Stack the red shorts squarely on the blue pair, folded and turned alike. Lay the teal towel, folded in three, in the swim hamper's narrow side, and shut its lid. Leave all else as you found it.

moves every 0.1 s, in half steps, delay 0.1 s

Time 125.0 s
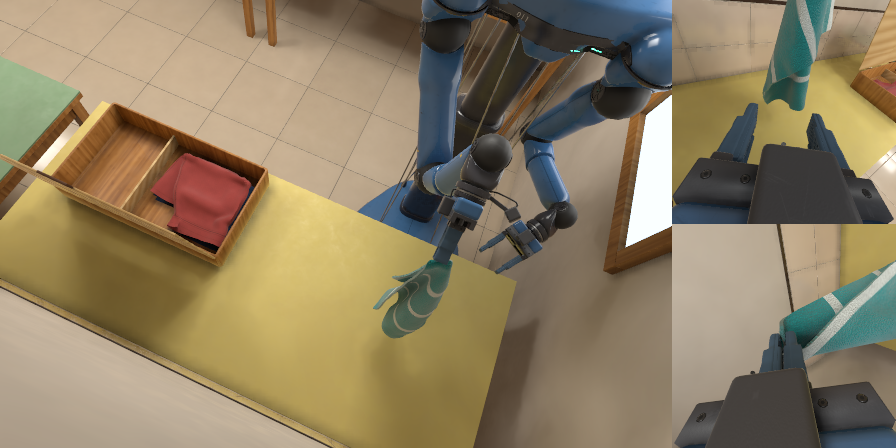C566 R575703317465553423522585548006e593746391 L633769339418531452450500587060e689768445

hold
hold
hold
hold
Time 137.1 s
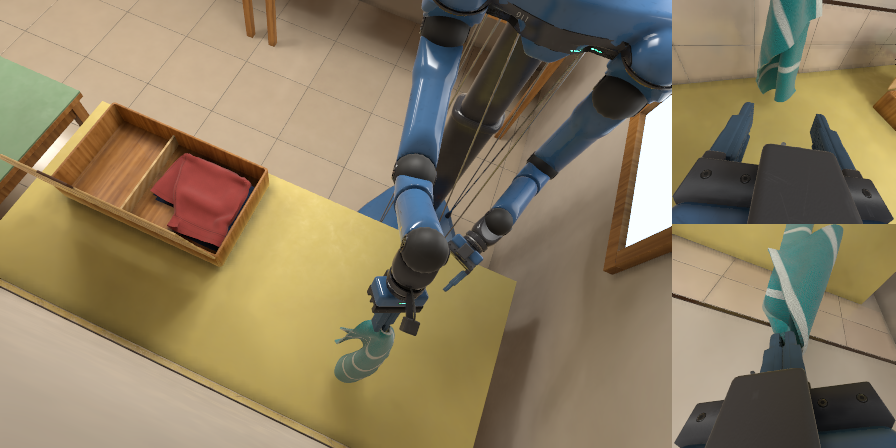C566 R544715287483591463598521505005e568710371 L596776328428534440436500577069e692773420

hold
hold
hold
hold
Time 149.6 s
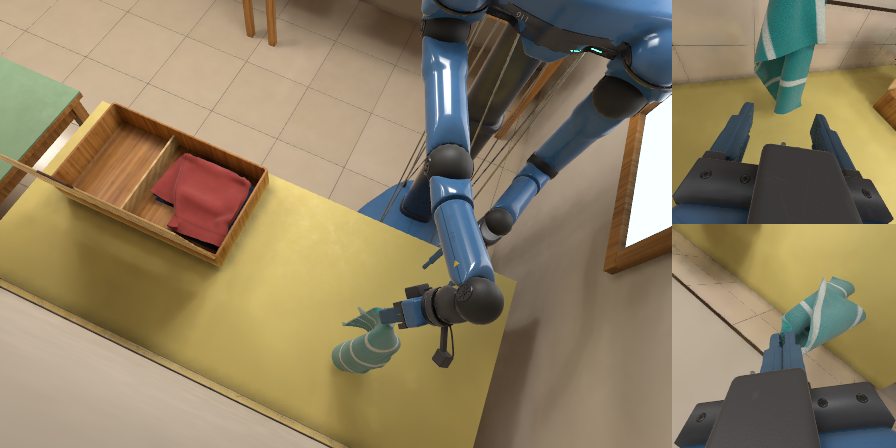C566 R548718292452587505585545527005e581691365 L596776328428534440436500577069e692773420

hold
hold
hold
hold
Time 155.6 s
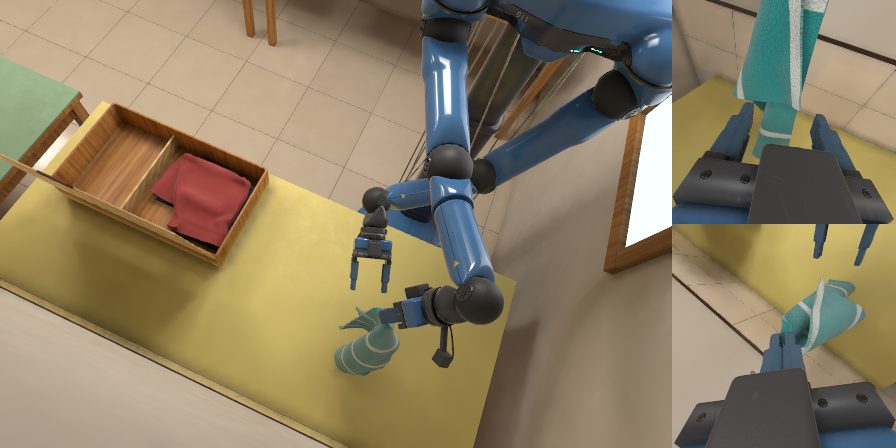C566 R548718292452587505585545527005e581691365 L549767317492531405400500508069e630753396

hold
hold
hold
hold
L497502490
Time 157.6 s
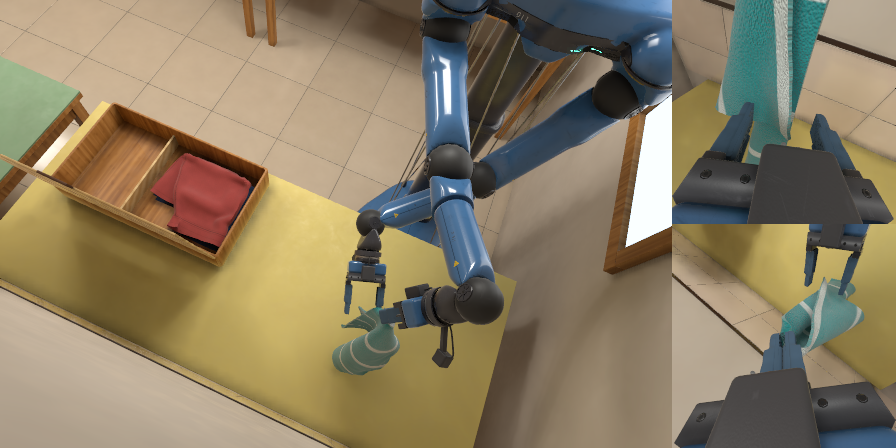C566 R548718292452587505585545527005e581691365 L545771303492531405400500508069e623744388

hold
hold
hold
hold
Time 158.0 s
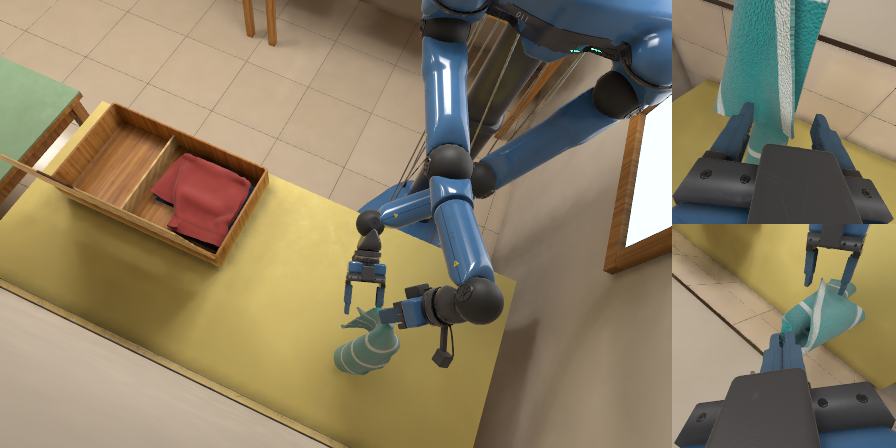C566 R548718292452587505585545527005e581691365 L545771303492531405400500508065e623744388

hold
L499498502500500500475
hold
hold
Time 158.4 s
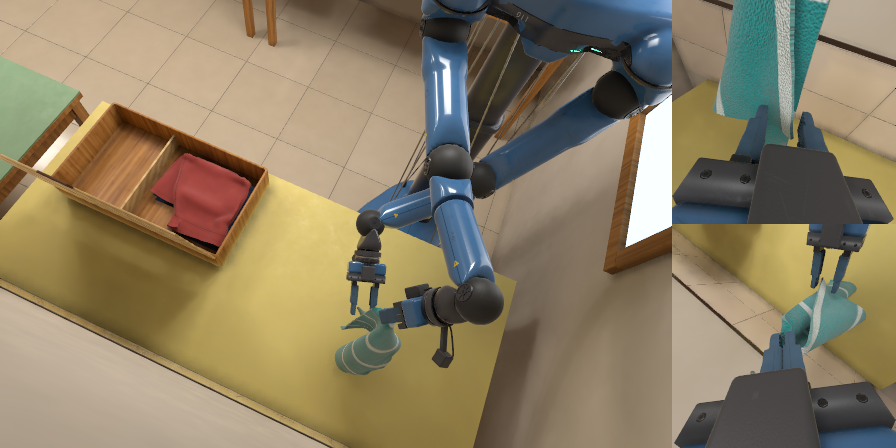C566 R548718292452587505585545527005e581691365 L545771303492531405400500508030e623744388

hold
L502500501500500500480
hold
hold
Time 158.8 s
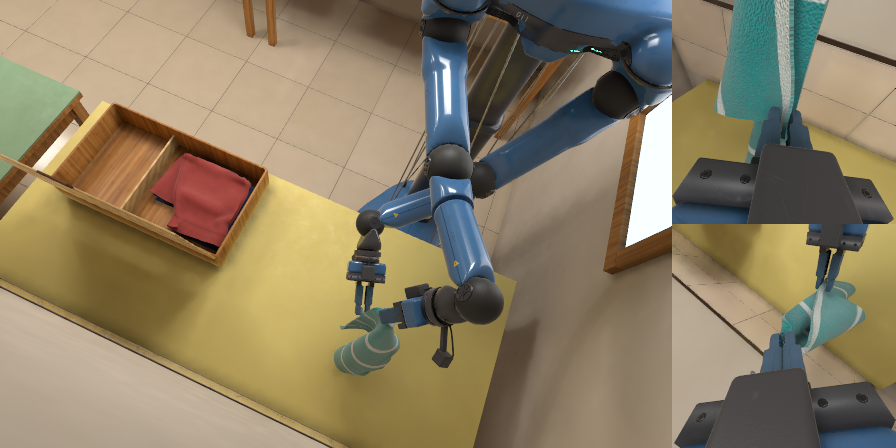C566 R548718292452587505585545527005e581691365 L545771303492531405400500508005e623744388

hold
hold
hold
hold
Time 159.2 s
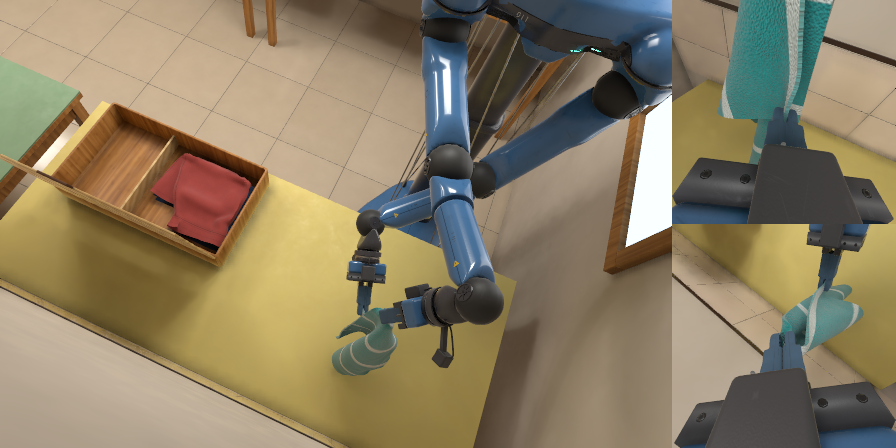C566 R548718292452587505585545527005e581691365 L545771303492531405400500508003e623744388

hold
hold
hold
hold
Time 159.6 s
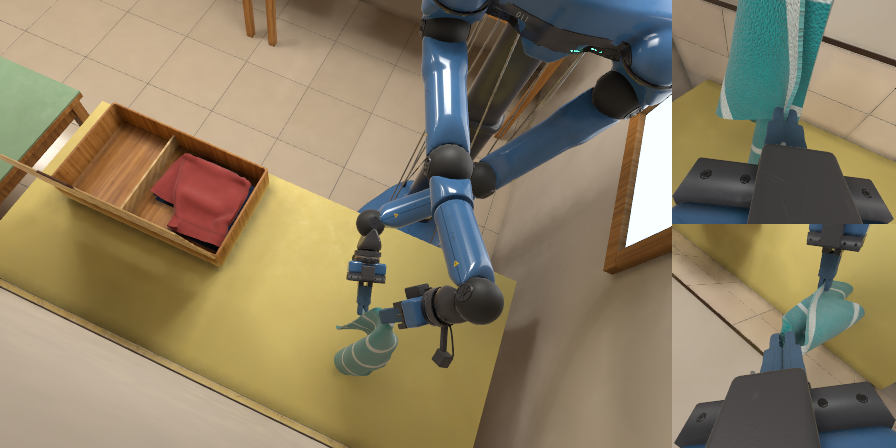C566 R548718292452587505585545527005e581691365 L545771303492531405400500508003e623744388

hold
hold
hold
hold
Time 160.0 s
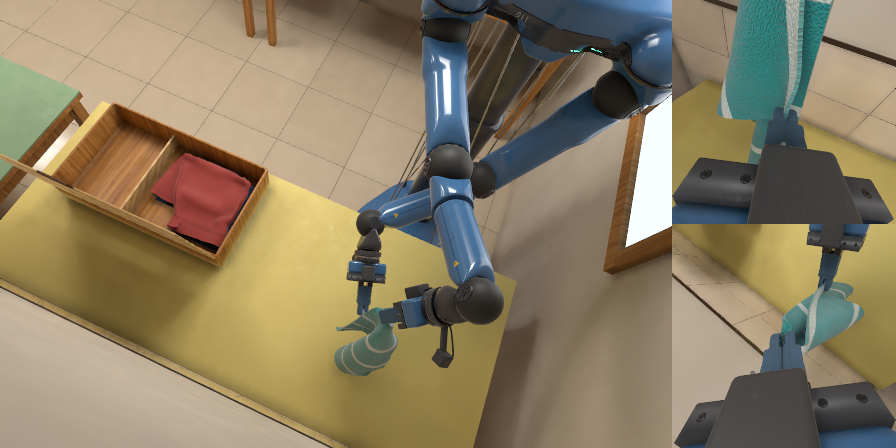C566 R548718292452587505585545527005e581691365 L545771303492531405400500508003e623744388

hold
hold
hold
hold
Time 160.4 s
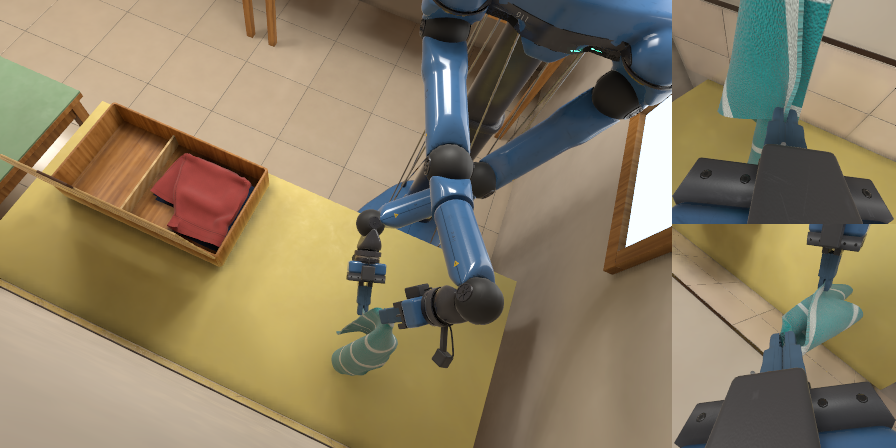C566 R548718292452587505585545527005e581691365 L545771303492531405400500508003e623744388

hold
hold
hold
hold
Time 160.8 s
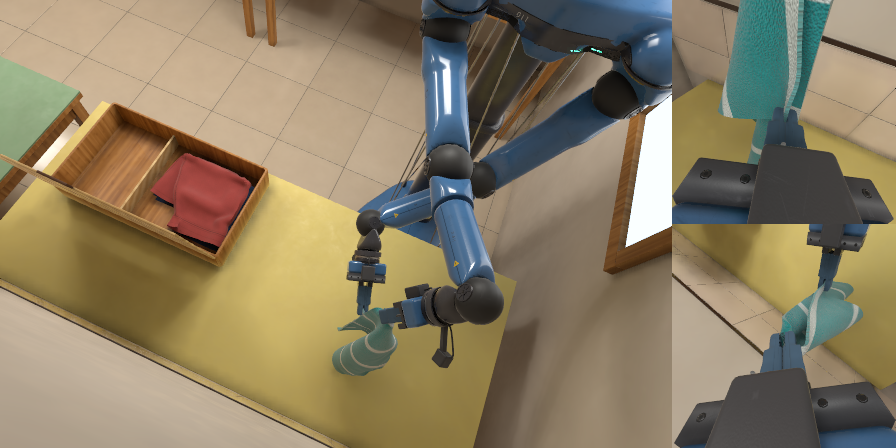C566 R548718292452587505585545527005e581691365 L545771303492531405400500508003e623744388

hold
hold
hold
hold
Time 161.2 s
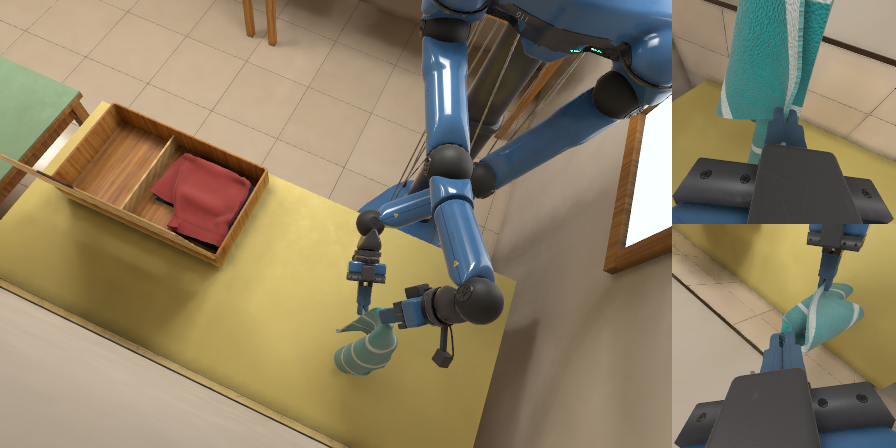C566 R548718292452587505585545527005e581691365 L545771303492531405400500508003e623744388

hold
hold
hold
hold
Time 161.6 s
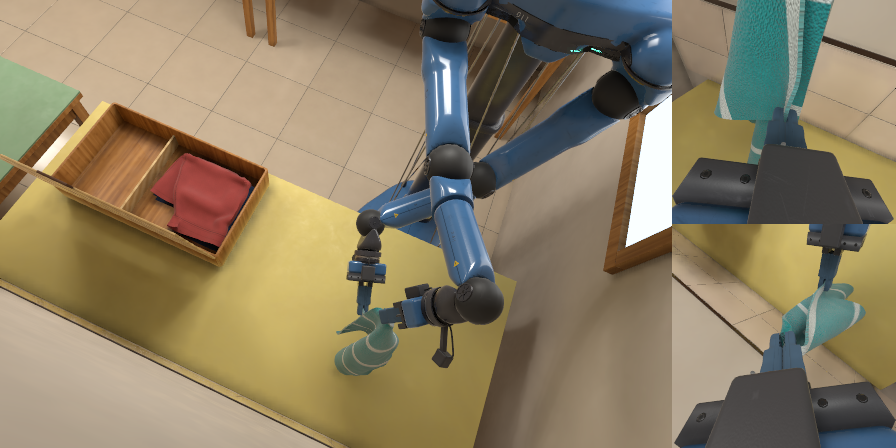C566 R548718292452587505585545527005e581691365 L545771303492531405400500508003e623744388

hold
hold
hold
hold
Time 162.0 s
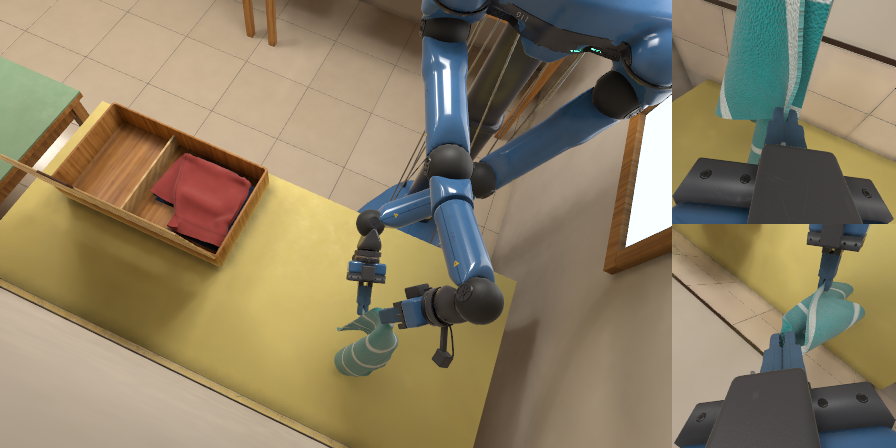C566 R548718292452587505585545527005e581691365 L545771303492531405400500508003e623744388

hold
hold
hold
hold
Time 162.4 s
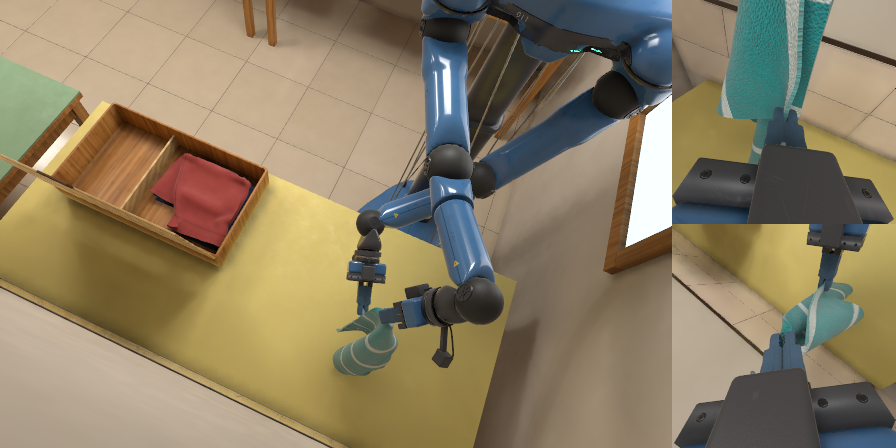C566 R548718292452587505585545527005e581691365 L545771303492531405400500508003e623744388

hold
hold
hold
hold
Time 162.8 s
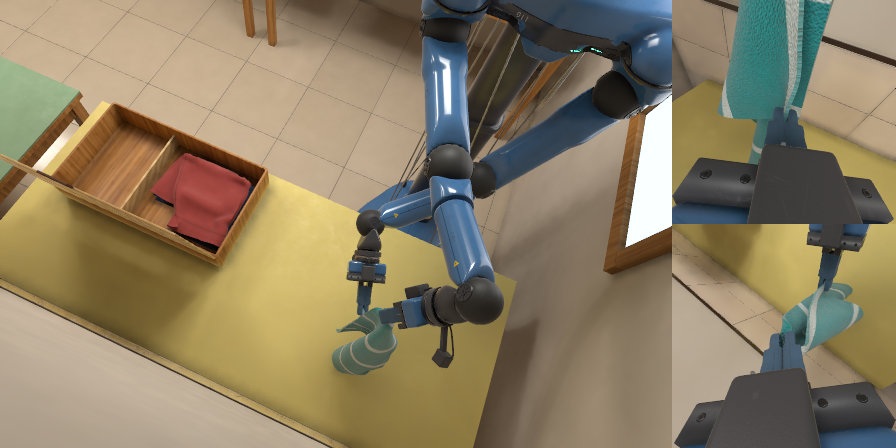C566 R548718292452587505585545527005e581691365 L545771303492531405400500508003e623744388

hold
hold
hold
hold
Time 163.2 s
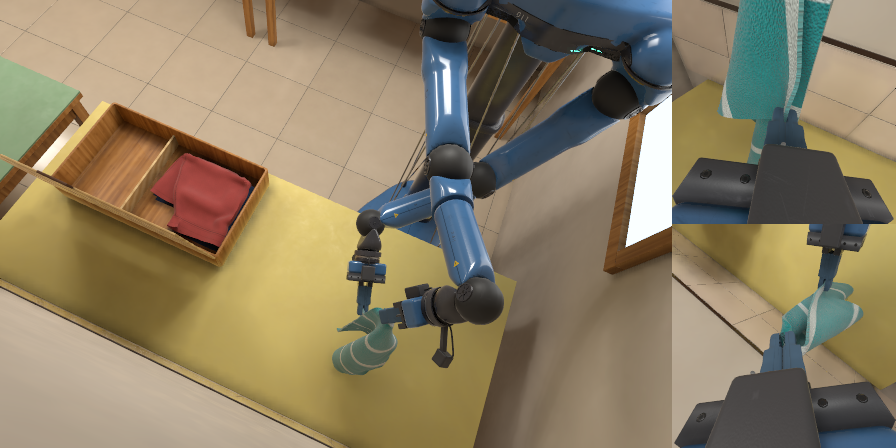C566 R548718292452587505585545527005e581691365 L545771303492531405400500508003e623744388

hold
hold
hold
hold
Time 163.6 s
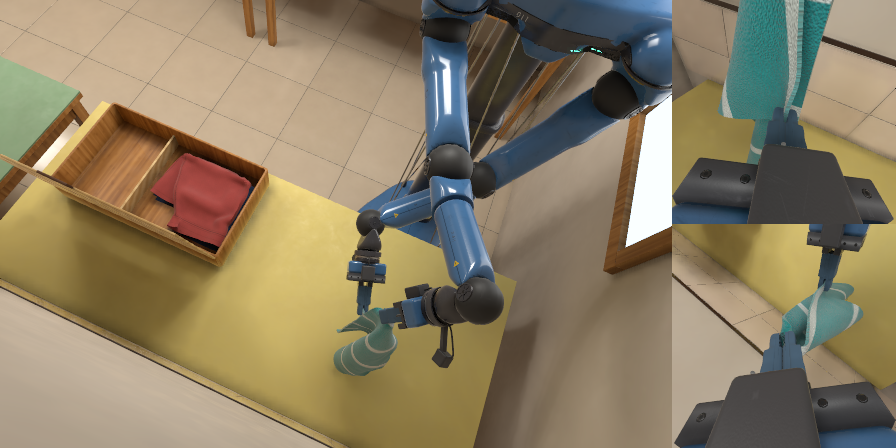C566 R548718292452587505585545527005e581691365 L545771303492531405400500508003e623744388

hold
hold
hold
hold
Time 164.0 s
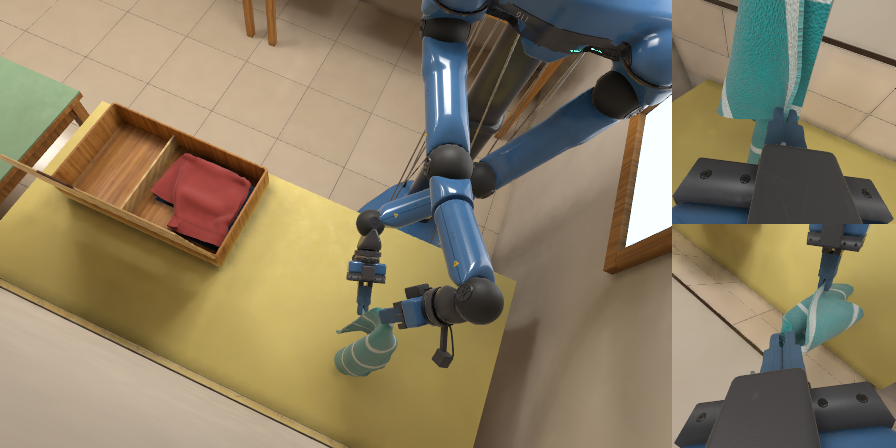C566 R548718292452587505585545527005e581691365 L545771303492531405400500508003e623744388

hold
hold
hold
hold
hold
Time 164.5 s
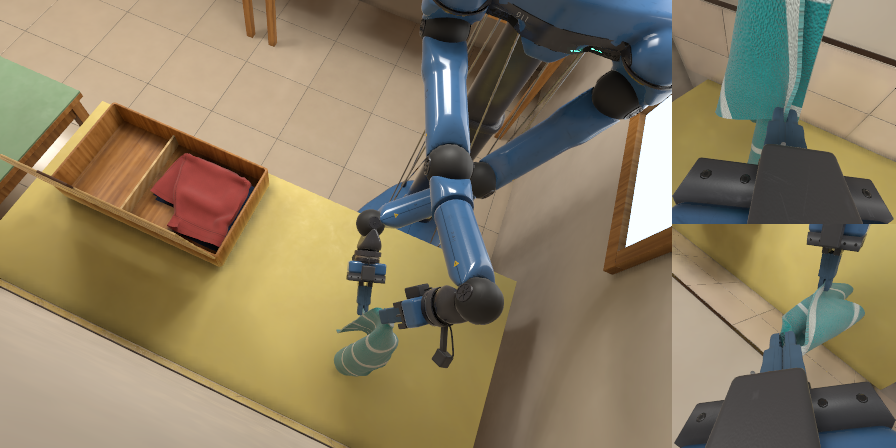C566 R548718292452587505585545527005e581691365 L545771303492531405400500508003e623744388

hold
hold
hold
hold
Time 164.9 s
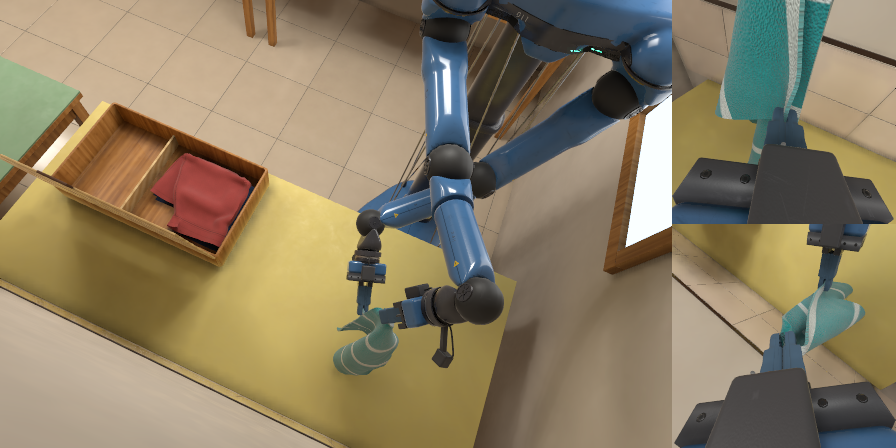C566 R548718292452587505585545527005e581691365 L545771303492531405400500508003e623744388

R496500501496492501500 L514496503502514501500
R489504500491486501500 L526492503502528501500
R489506502491484501500 L535490504500532500500
R490502503491484501500 L537488505500532500500
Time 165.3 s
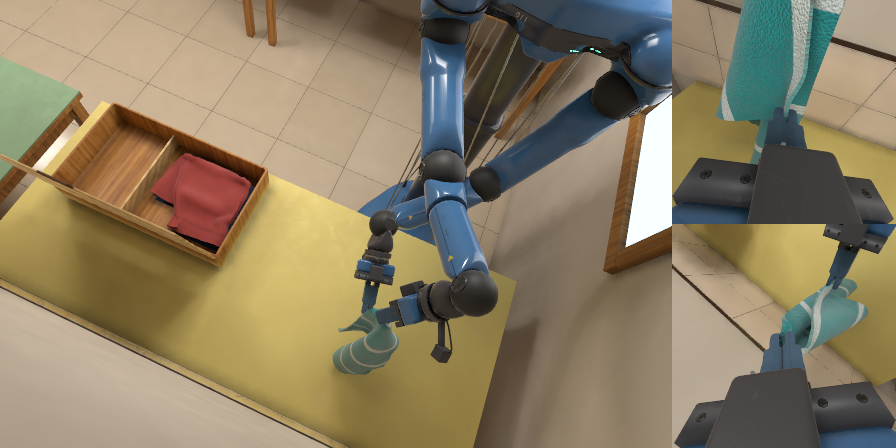C566 R546718292452588499583546530005e580698366 L547771303482532407402500519003e632752390

R490504503489484500500 L536488507500532500500
R489506502489484500500 L533488508500530500500
R487506502489484500500 L531490507501530498500
R487504502491484501500 L531492507501532498500
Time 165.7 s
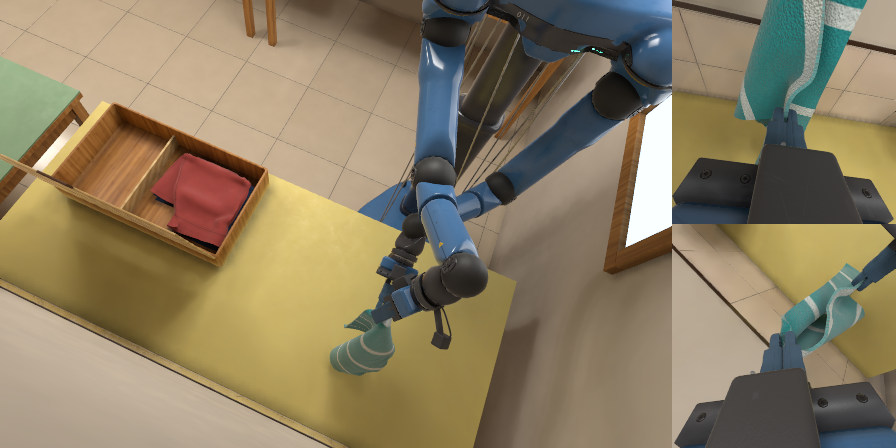C566 R544720293453587485579549537005e579709369 L556768305458533415410500544003e648763393

R487504502491484501500 L531492507500532500500
R489504502489484500500 L533490508500532500500
R490504503489484500500 L535490509503532499500
R490504503489484500500 L533488508501530498500
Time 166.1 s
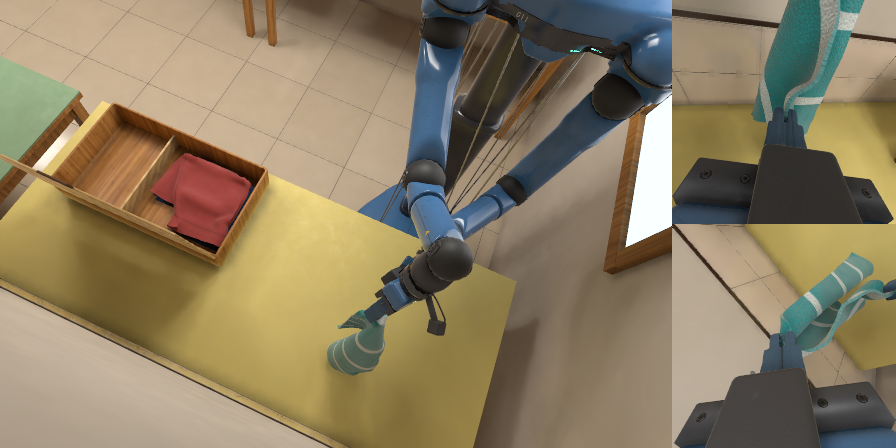C566 R541721293455585472573553543005e576717372 L564766306439534428424500565003e660768394

R491504507491484501500 L528482504498526489500
R491504514493484502500 L524476498495522479500
R490504516494484500500 L522474493492520474500
R492504516494484500500 L522474493492518474500
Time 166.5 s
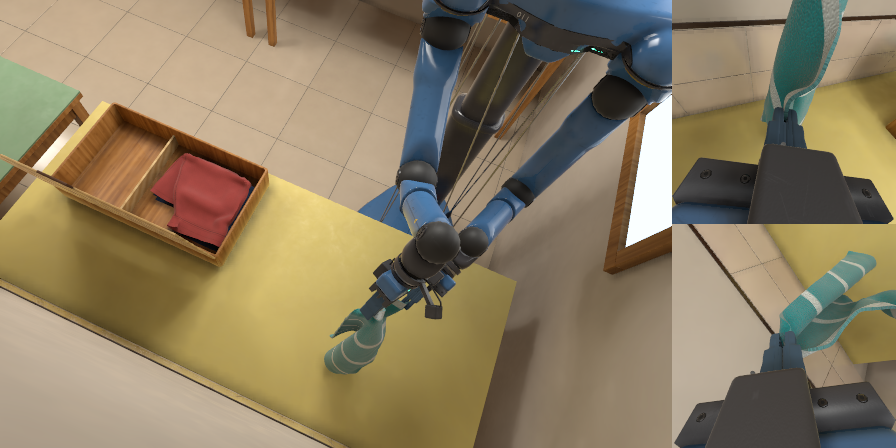C566 R539722295458582462567556548005e574725376 L570762306430540440438509578003e664769393

R492504516494484500500 L524474494492518474500
R493502514494482500500 L526474492492518474500
R495502515495482502500 L526474492492518474500
R494504517495484502500 L525474494492518474500
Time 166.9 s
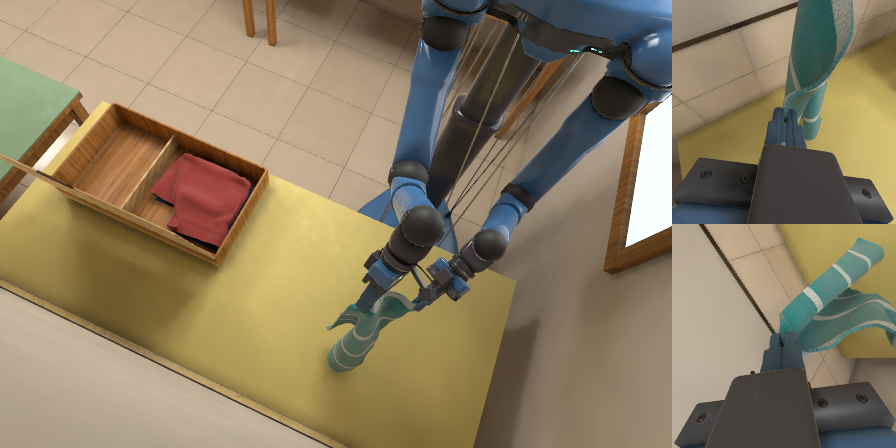C566 R537723298464580452561559553005e571732381 L576756304431550447453525584003e662767388

R494502517494484500500 L526472492492518474500
R492502516494484500500 L526472492492520474500
R492504516494484500500 L526474492492518474500
R494504517494484500500 L524474492492516474500
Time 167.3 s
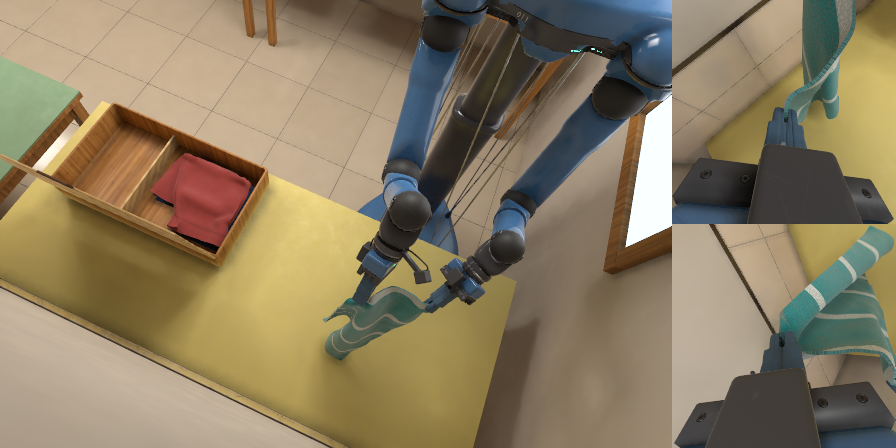C566 R536724302470578445554562558005e568737385 L582750303435560453472538588003e660764381

R496502516497488503500 L515472488489514472500
R499502515500492506500 L507470486486510474500
R498502516499494508500 L504468484486508474500
R498504516499494508500 L502468484484506475500
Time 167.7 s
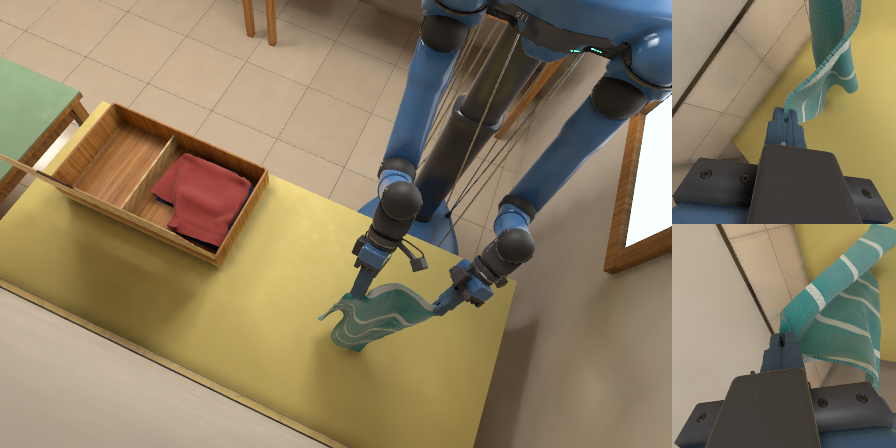C566 R535724305473576441547564561005e566741389 L584744300444568453489550586003e655759374

R499502515500492506500 L502468484484506475500
R498502516500492506500 L502468484484508475500
R498502516500494506500 L502468484484508475500
R499504515500494506500 L504468484484508475500
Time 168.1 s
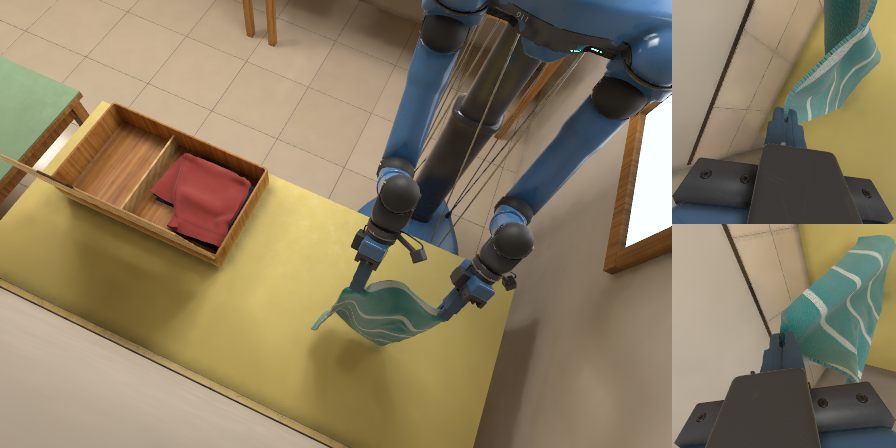C566 R535725309472574439540567563005e566744392 L585737296455572447505561579003e648753369

R499504515499492508500 L504466484484508475500
R499502515499492508500 L504466482484506473500
R500502517500494506500 L502466482484506473500
R499504515500494506500 L501468485485508476500
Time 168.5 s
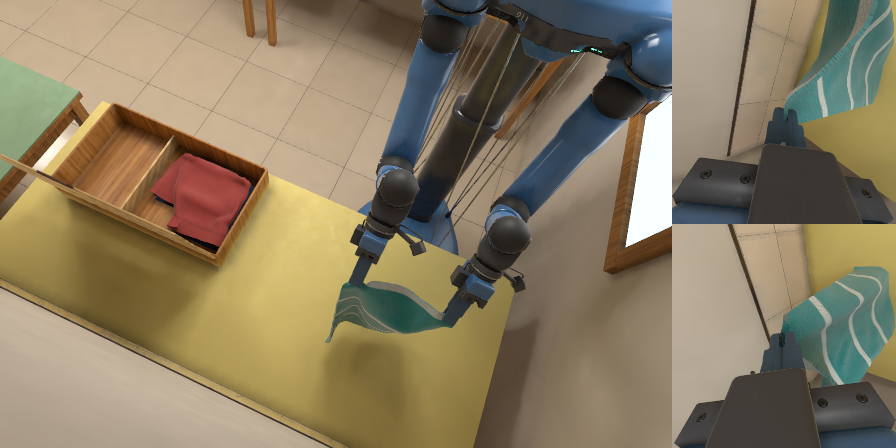C566 R535726312471572437533569564005e566747394 L585730292466573440522568570003e642747366

R499502508 L501480492490504486500
hold
hold
R502498501
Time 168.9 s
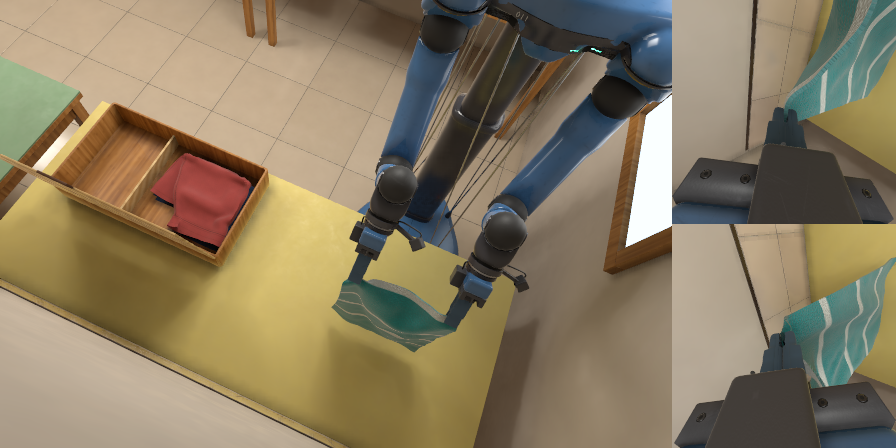C566 R534727313471572437530570565005e567748396 L585726290471572437530569566003e639744365

hold
hold
R499498502
hold
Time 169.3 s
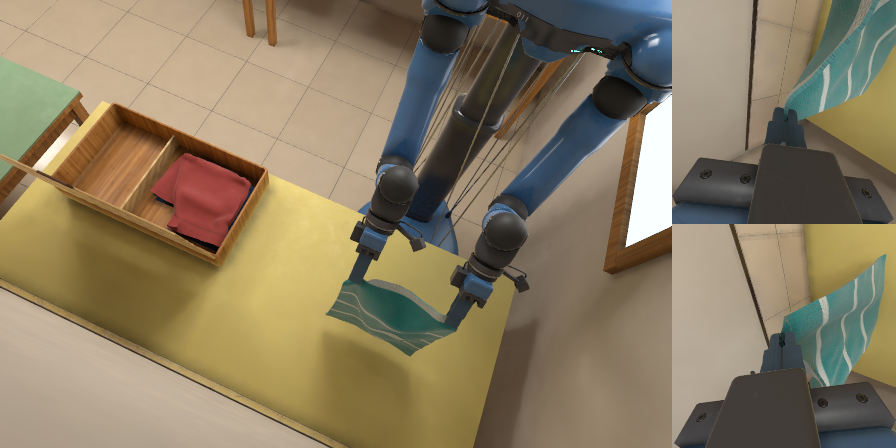C566 R534726313471572437530570565005e567748396 L586726290471572437530569566003e639744365

hold
hold
R502498501
hold
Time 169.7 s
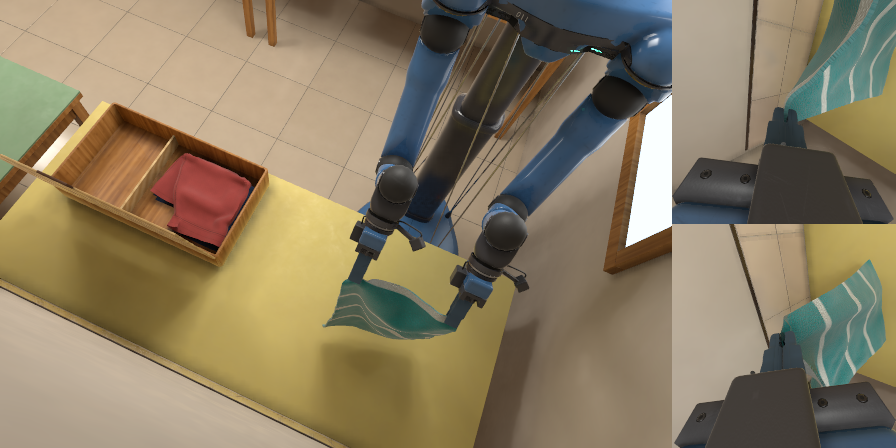C566 R534726314471572437530570565005e567748396 L585726290471572437530569566003e639744365

hold
hold
hold
hold
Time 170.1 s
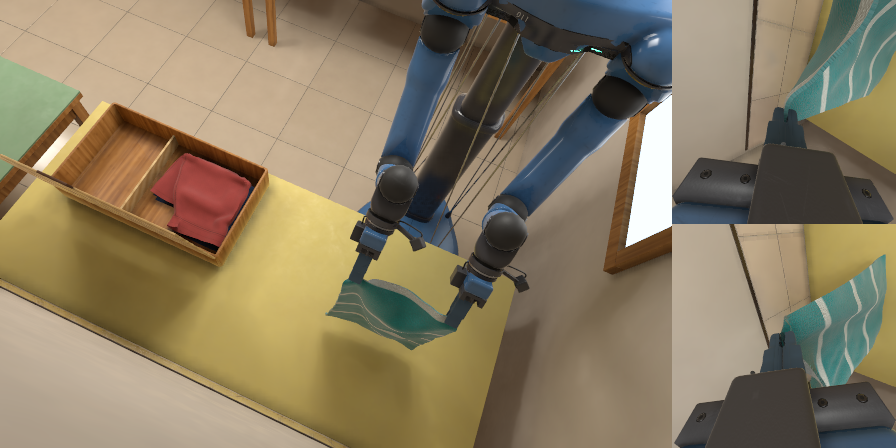C566 R535726314471572437530570565005e567748396 L585726290471572437530569566003e639744365

hold
hold
hold
hold
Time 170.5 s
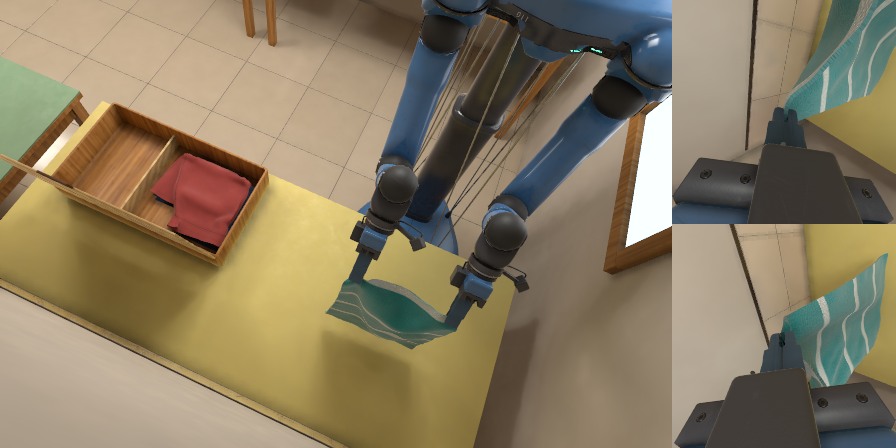C566 R534726314471572437530570565005e567748396 L585726290471572437530569566003e639744365

hold
hold
hold
hold
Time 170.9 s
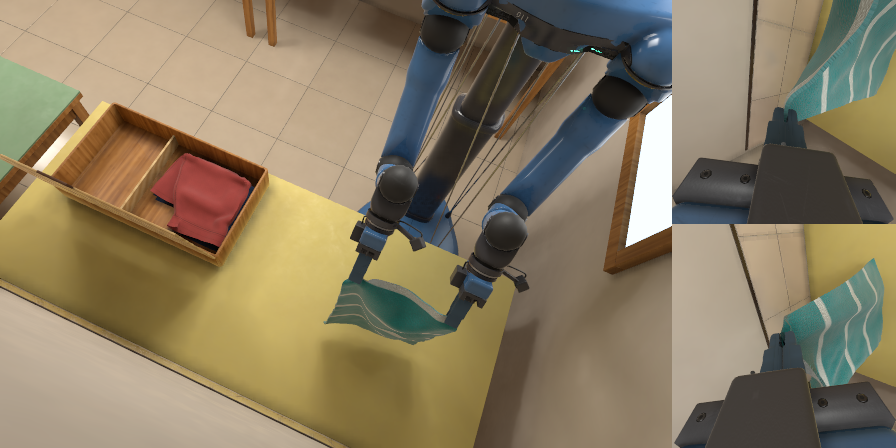C566 R534726314471572437530570565005e567748396 L585726290471572437530569566003e639744365

hold
hold
hold
hold
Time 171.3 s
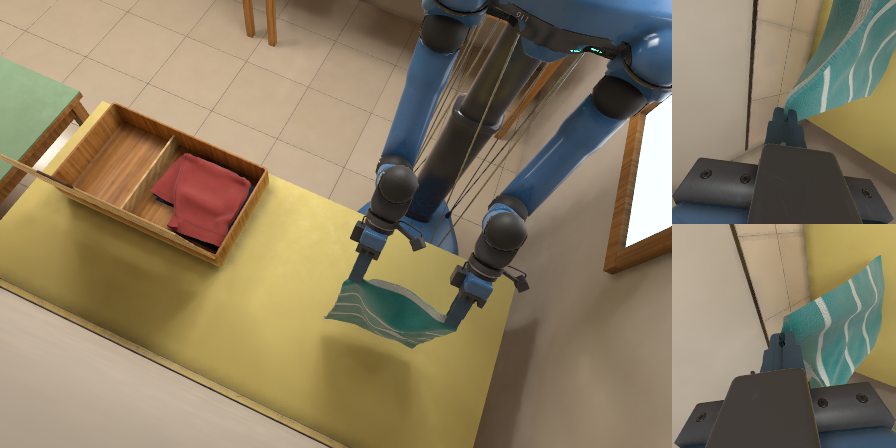C566 R535726314471572437530570565005e567748396 L585726290471572437530569566003e639744365

hold
hold
hold
hold
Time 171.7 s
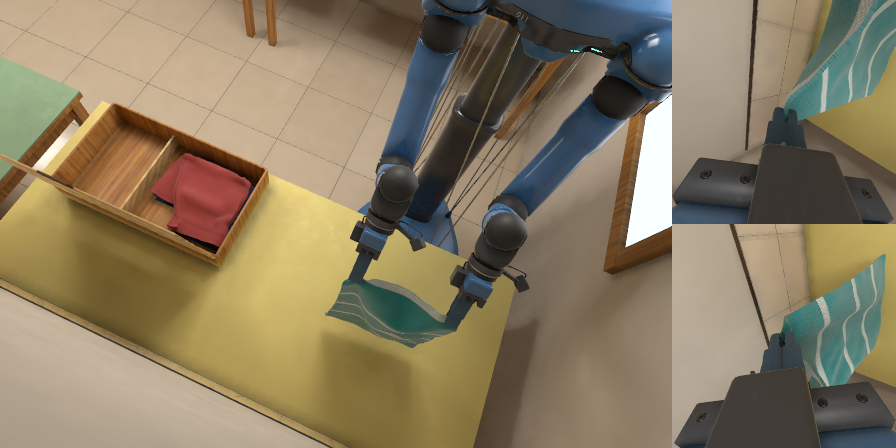C566 R534726314471572437530570565005e567748396 L585726290471572437530569566003e639744365

hold
hold
hold
hold
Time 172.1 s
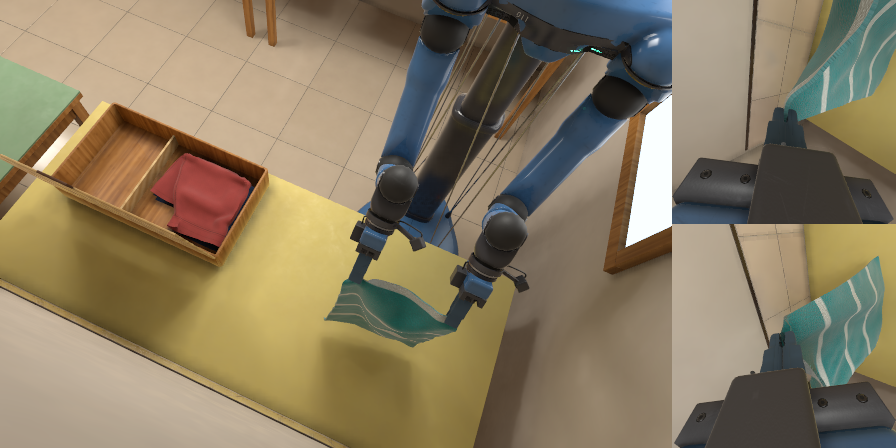C566 R534726314471572437530570565005e567748396 L585726290471572437530569566003e639744365

hold
hold
hold
hold
hold
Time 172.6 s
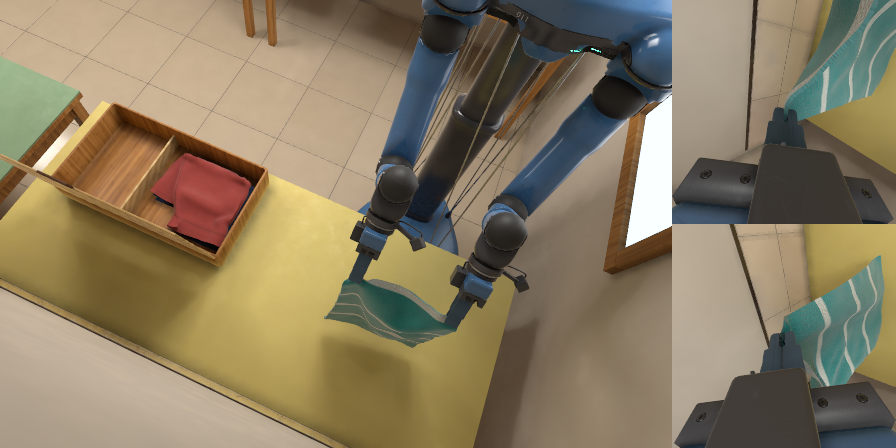C566 R534726314471572437530570565005e567748396 L585726290471572437530569566003e639744365

hold
hold
hold
hold
